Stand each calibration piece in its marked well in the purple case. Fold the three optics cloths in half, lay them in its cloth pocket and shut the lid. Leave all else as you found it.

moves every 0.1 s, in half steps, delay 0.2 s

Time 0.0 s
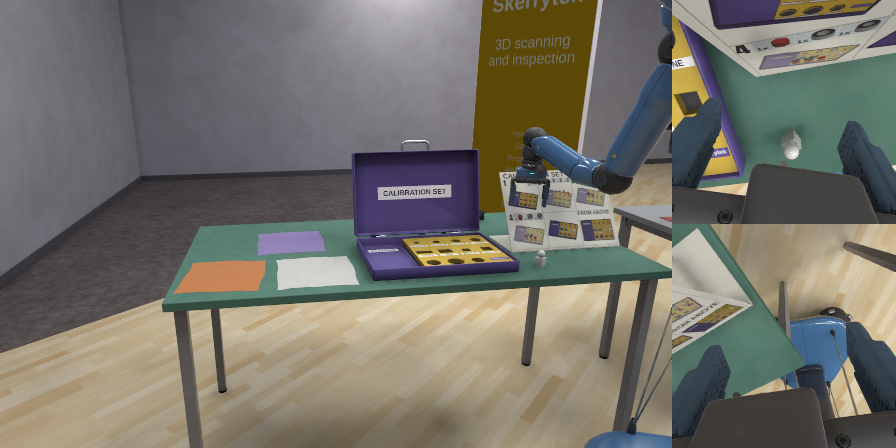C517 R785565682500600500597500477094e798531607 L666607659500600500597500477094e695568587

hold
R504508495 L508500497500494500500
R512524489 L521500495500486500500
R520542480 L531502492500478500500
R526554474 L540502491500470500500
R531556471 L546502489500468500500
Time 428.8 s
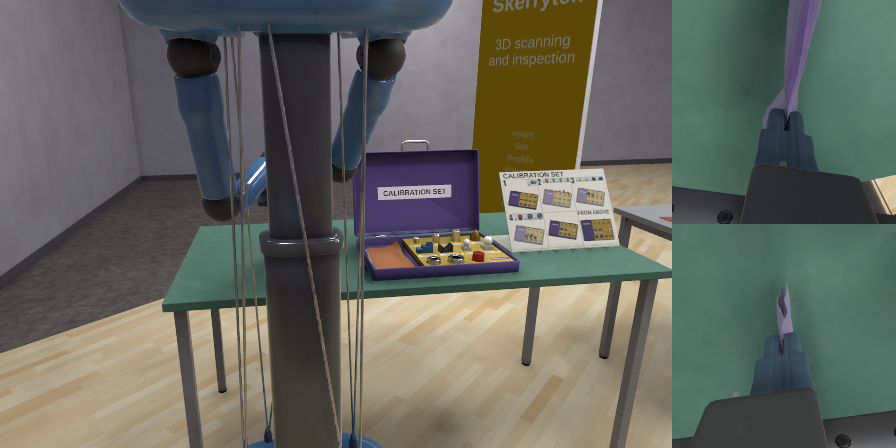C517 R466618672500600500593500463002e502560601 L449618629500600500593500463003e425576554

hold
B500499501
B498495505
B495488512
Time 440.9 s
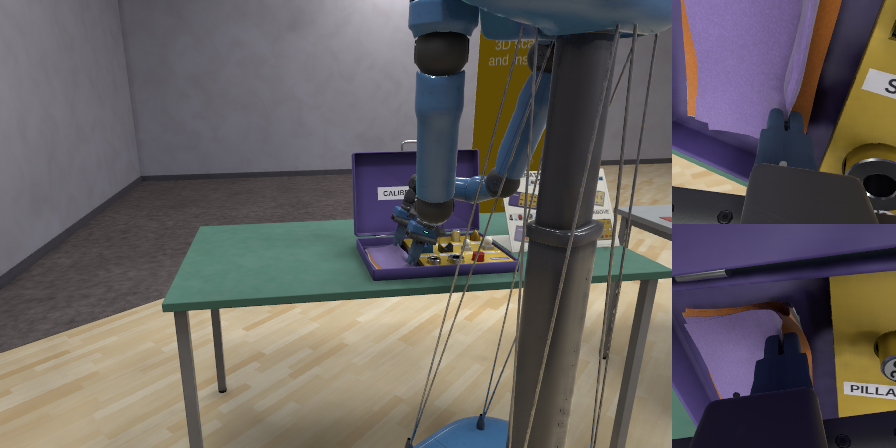C517 R552643660468595496594533513002e623574603 L558643614468595495594533513003e560574540

hold
hold
hold
hold
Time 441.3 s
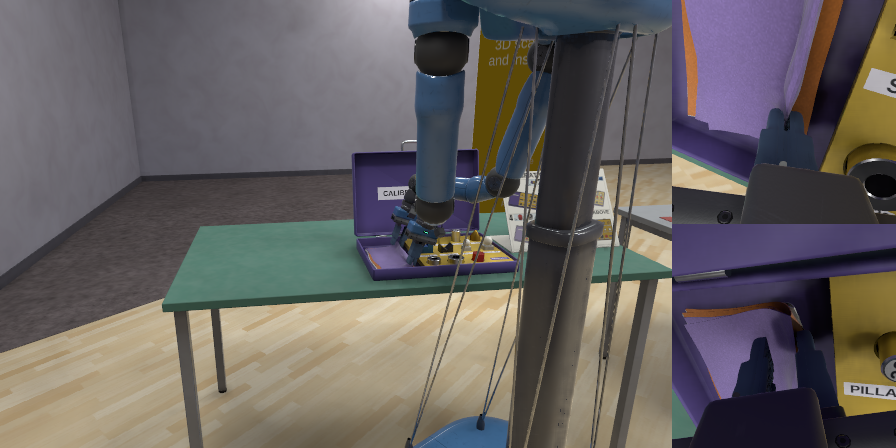C517 R552643660468595496594533513022e623574603 L558643614468595495594533513009e560574540

hold
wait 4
R507482500500500500488 L507482503500502500487
R512466499 L512466503
R513454501500500497500 L515454504502500499500
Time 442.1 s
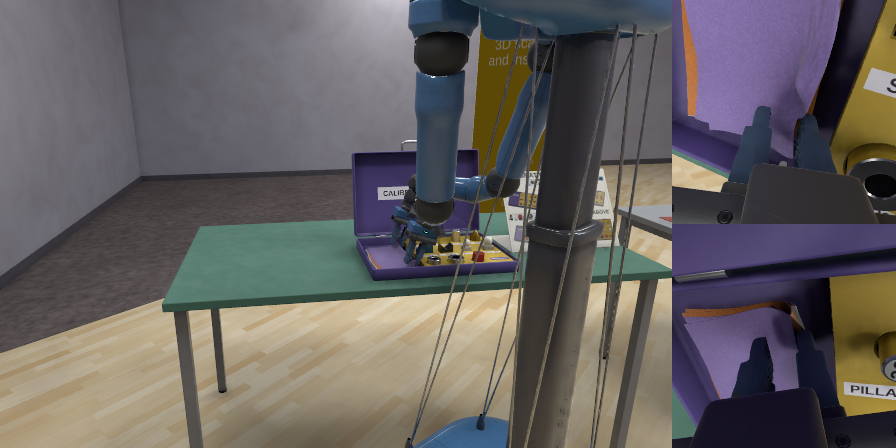C517 R552642660468595496594533513022e623574603 L558643614468595495594533513023e560574540

R511446502501500494510 L513446501501500494510
R506448501501500487512 L504446499501500487503
R497452500502500482500 L494452499502500482500
R490452500502500479500 L490454500502500479500
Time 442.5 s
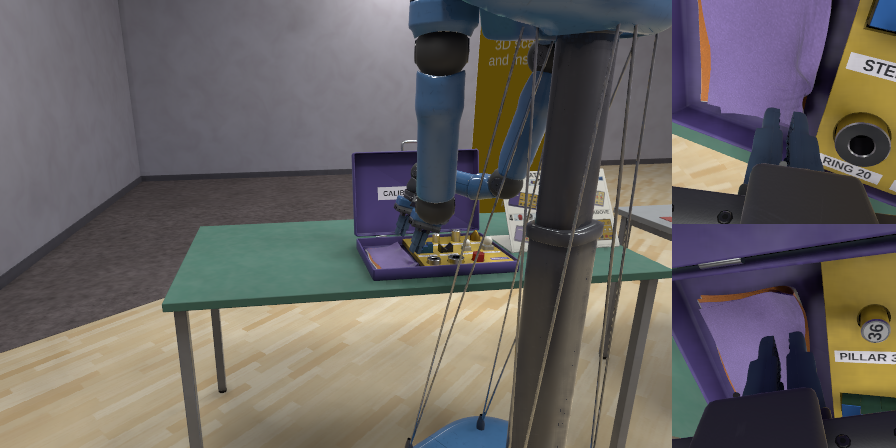C517 R555632660471596496595530513010e625574602 L561632615471596496595529512009e560574539

R489454498504500478500 L490456497503500480500
R492464499503500483500 L493464497503500483500
R496476498501500487500 L497474500502500489500
R500486500 L498486501501500494500
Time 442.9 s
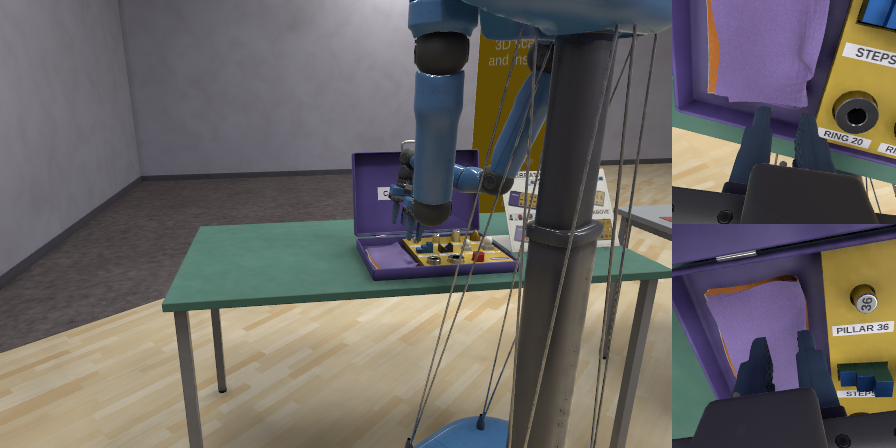C517 R553622660486599499598514514023e619572605 L559622614486599499598514513022e557575537

hold
L500500500
hold
L499502498
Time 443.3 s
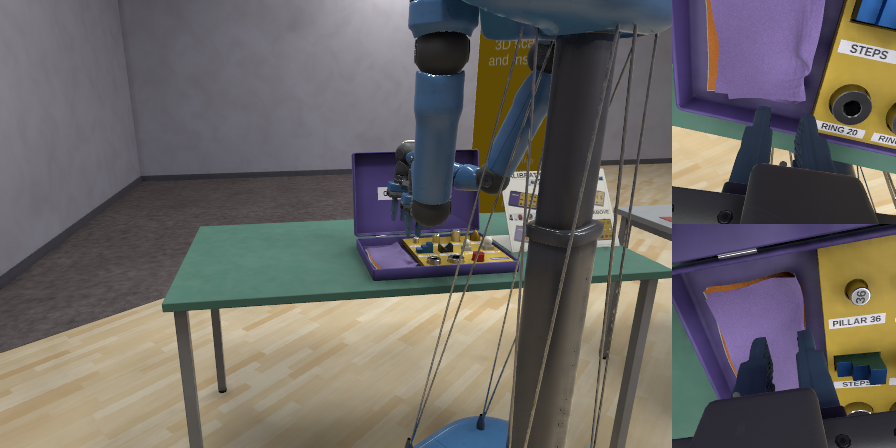C517 R553619660490599499599510513023e616571606 L559619615490599499599510513022e557575537

L493514497499500498500
L485528496499498496500
L479542495501498492500
L475550493503500490500
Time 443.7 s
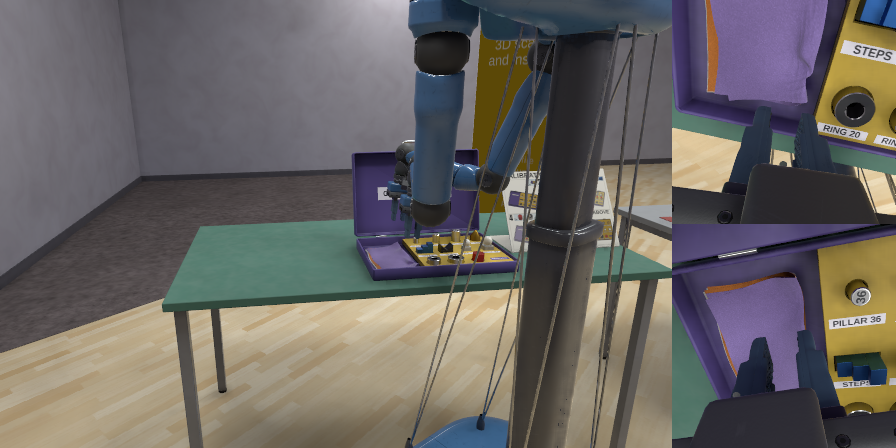C517 R553619660490599499599510513023e616571606 L558621614491600499599509513022e557575537

L474554491501500492500
L478552493501500492500
L485554496501500494500
R500500500 L490556497
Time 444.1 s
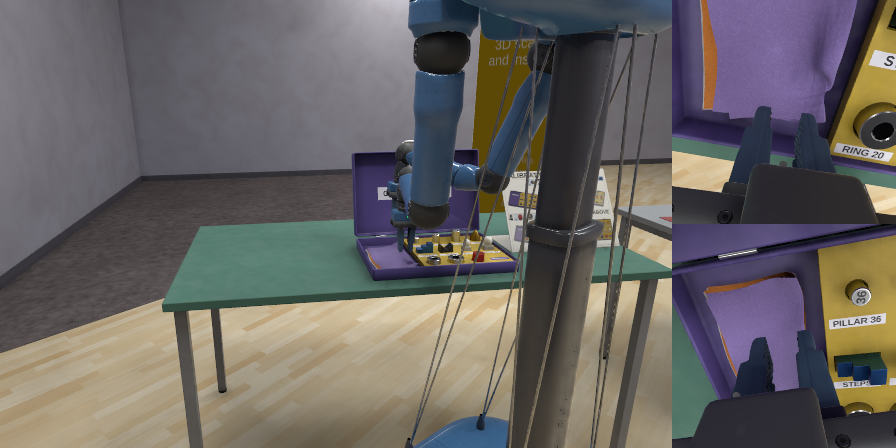C517 R553619660490599499599510513023e616571606 L553633613498600499599502514022e555576534

L496544498
L500530500
L500514500
hold
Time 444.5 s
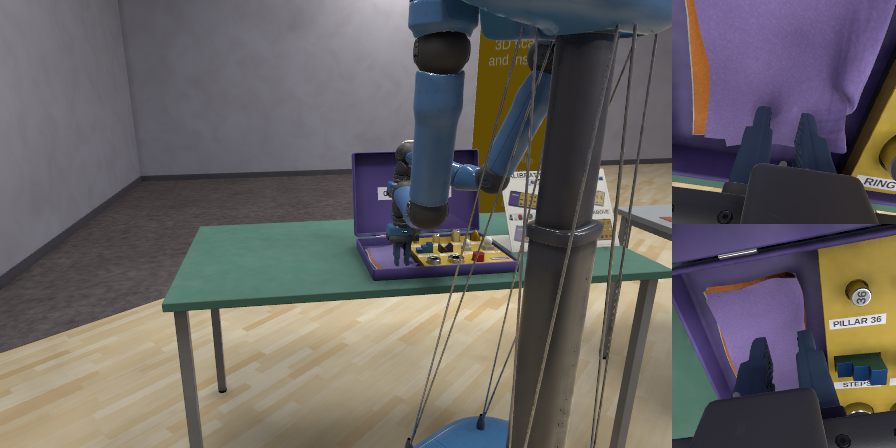C517 R553619660490599499599510513023e616571606 L551644612500600500599501514022e554576533

hold
hold
L500500500
L500504500
L501506502
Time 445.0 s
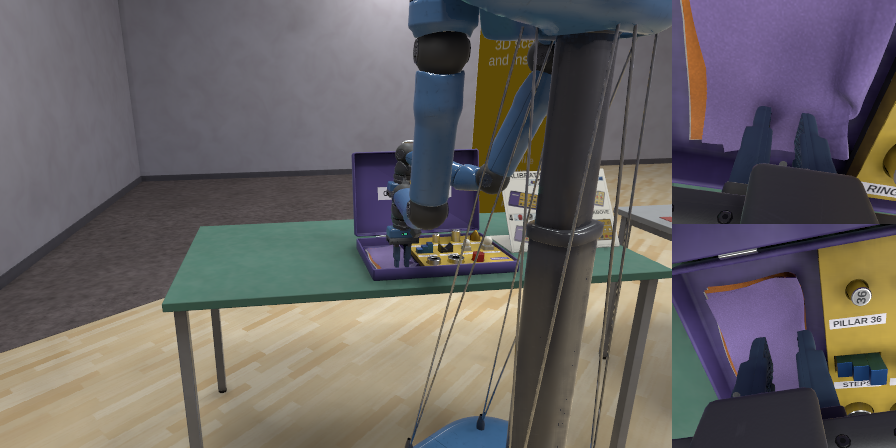C517 R553619660490599499599510513023e616571606 L551645612499600500599501514022e554576533

L501506502
L502506499
L502506499500500497500
L500506500
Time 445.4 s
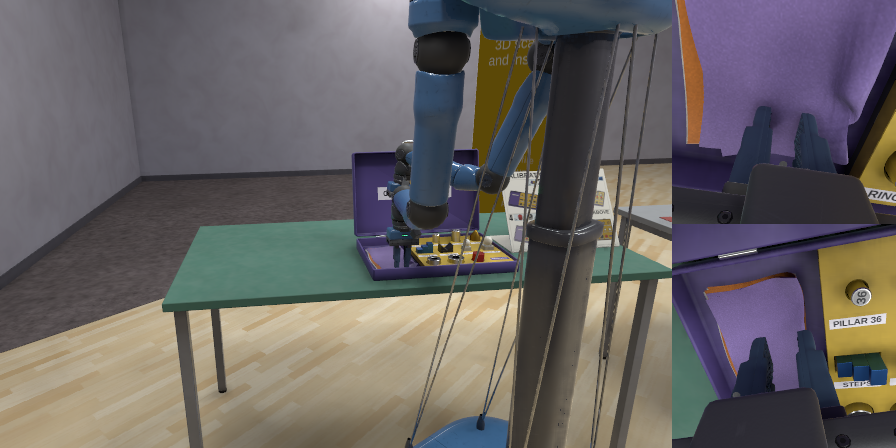C517 R553619660490599499599510513023e616571606 L551646613499600500599501514022e554576534

L500506500
L500508500
L500500500
hold
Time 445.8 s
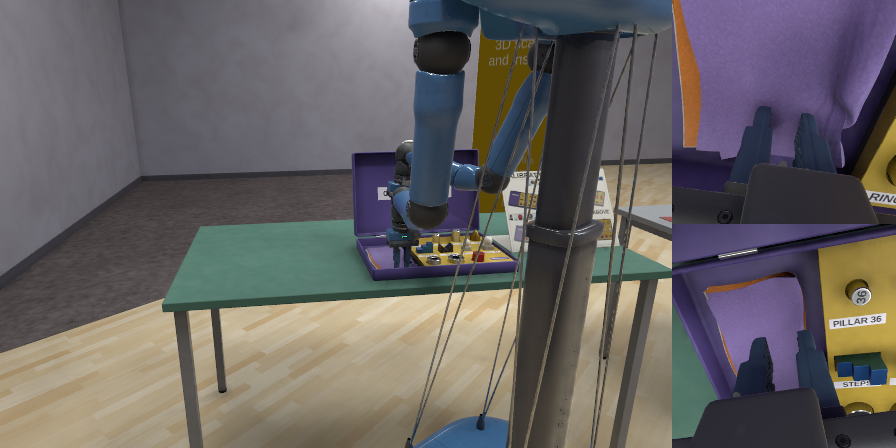C517 R553619660490599499599510513023e616571606 L551647613501600500599499514022e554576534

hold
hold
hold
hold
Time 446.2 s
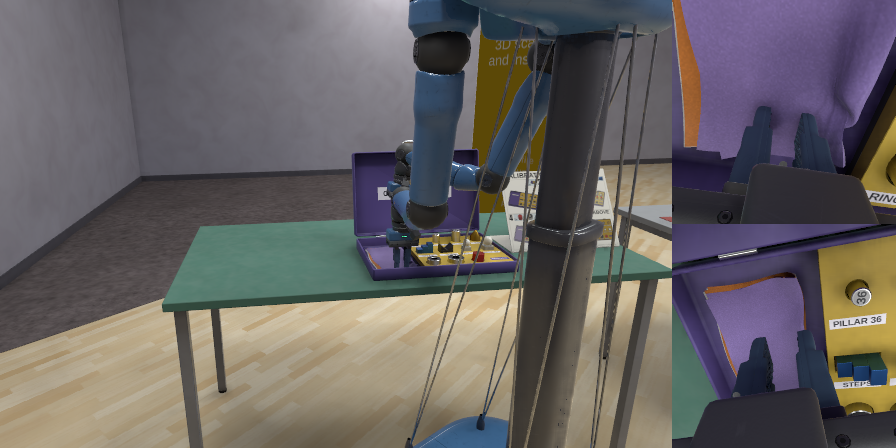C517 R553619660490599499599510513023e616571606 L551647613501600500599499514022e554576534

hold
L497500500
L494500499
L493500500
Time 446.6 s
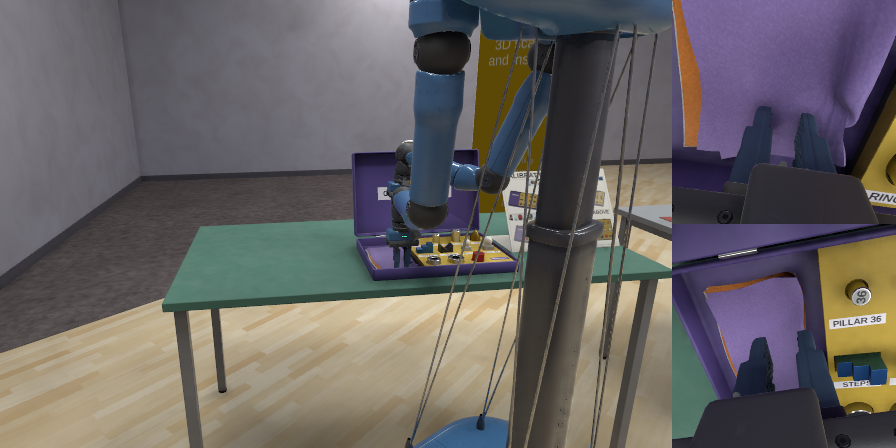C517 R553619660490599499599510513023e616571606 L551647613501600500599499514022e554576534

L493500500
L493502497
L494502499
L494500499
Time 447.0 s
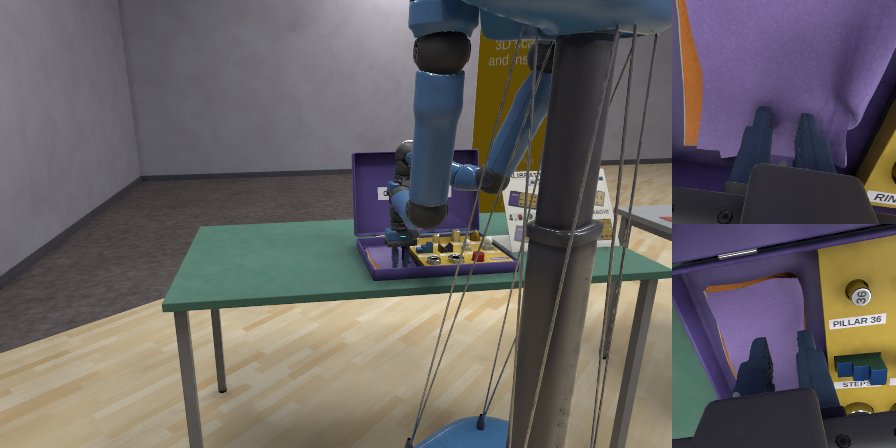C517 R553619660490599499599510513023e616571606 L549647613501600500599499514022e554576534

hold
hold
hold
L500496500501500502500
L503492500
